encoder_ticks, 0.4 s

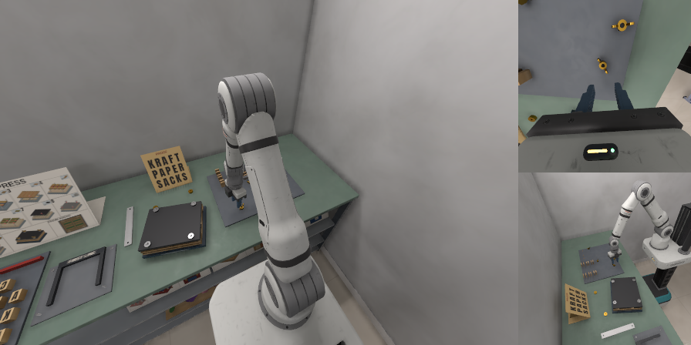R joints 0 32 125 8 24 -109, 482 13 950, -2 6 -100, -98 -20 1, 37. Torso joints 611. Base. Camera -3 116 1644, 64 -29 -71, -42 -91 0
2048,2417,3465,2141,2324,807,37,611,0,0,2048

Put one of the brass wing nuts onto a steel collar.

2085,2455,3440,2140,2324,567,37,611,0,0,2048
